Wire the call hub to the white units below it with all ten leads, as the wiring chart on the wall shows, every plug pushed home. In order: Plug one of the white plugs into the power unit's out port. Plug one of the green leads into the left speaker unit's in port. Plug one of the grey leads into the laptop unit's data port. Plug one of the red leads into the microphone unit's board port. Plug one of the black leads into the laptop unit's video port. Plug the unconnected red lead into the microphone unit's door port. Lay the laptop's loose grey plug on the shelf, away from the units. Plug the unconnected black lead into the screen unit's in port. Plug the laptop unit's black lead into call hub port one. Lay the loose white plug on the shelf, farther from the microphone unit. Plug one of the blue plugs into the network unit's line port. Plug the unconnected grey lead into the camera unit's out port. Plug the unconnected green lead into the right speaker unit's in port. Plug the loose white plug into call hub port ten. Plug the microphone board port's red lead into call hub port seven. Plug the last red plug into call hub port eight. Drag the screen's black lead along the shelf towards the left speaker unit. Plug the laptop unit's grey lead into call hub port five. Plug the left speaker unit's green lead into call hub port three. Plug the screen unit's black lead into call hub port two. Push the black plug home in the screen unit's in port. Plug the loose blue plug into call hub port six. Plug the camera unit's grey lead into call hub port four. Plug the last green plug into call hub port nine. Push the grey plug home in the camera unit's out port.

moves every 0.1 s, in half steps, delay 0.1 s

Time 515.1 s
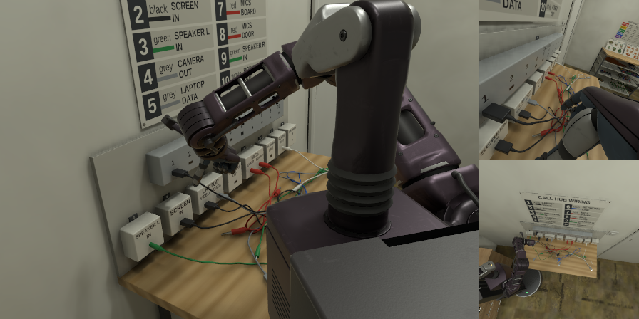C524 R480587427470591527563498577055t514494604i512586604m506536562r492534555l482533550e541522395

hold
Ri500501500
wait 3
R505492496t499503501i500496501
R509484491t500516501i500483502
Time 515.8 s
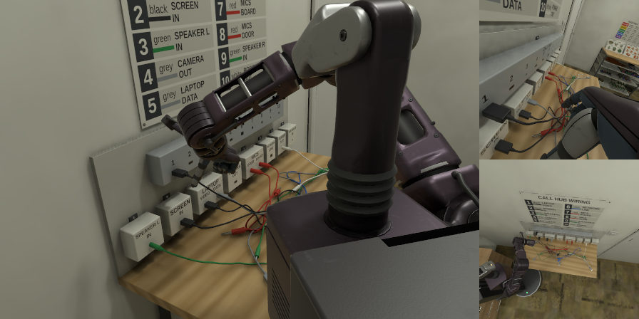C524 R481586427470591527563498577060t513490603i513589604m506536562r492534555l482533550e541522395

R513480490i500483501
R511482490t500511500i500487500e513484490
R506488495t500510500i500488500
Rt500513500i500487500
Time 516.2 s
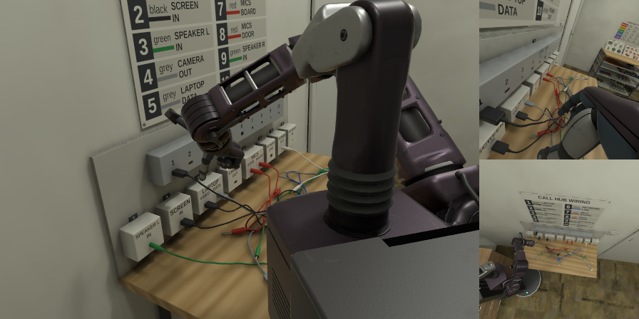C524 R483583425470591527563498577035t513506605i513570605m506536562r492534555l482533550e543519394

R499500498t500512500i500489500
Rt500509500i500495500
Rt500503499i501494499
Rt501517495i503480494m500500498r500500498l500500499
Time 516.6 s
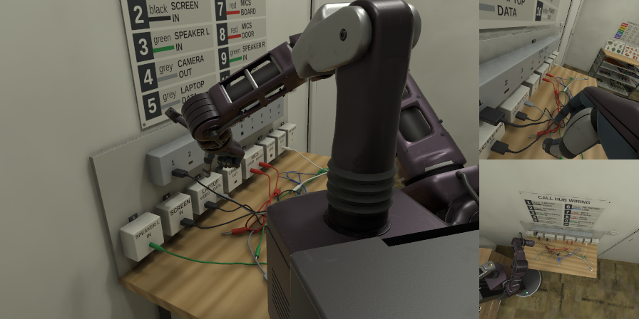C524 R483583425470591527563498577016t513519605i513558605m506536562r492534555l482533550e544519393

Rt500508498i501492498m499500500r500500499l501500500 B500498501
Rt501517495i502487495m500500498r500500498l500500498 B502494503
Rt499492502i498512503m500500501r500500501l500500501 B504487506
Rt499490503 B506480510
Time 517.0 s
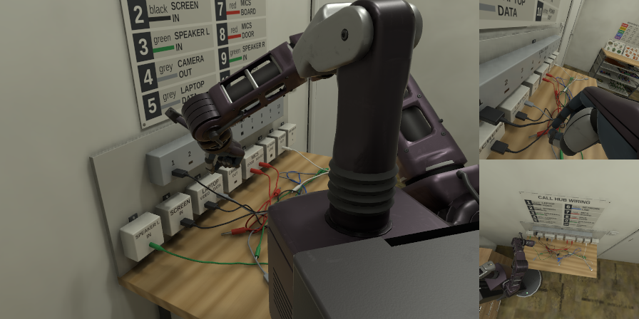C524 R483583425470591527563498578000t514533601i515543601m505536561r492534554l482533549e544519394

B507473513
Rr500500501 B509467516
B511460519
B513455522
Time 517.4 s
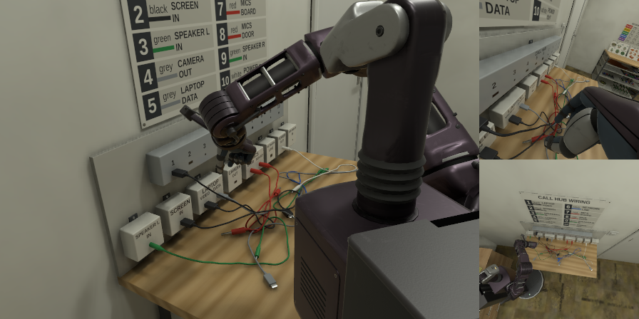C524 R490583429469591526560498580013t512522604i513557605m505536562r492534555l482533550e551519399

B514449525
B516444528
B517440530
B519436532
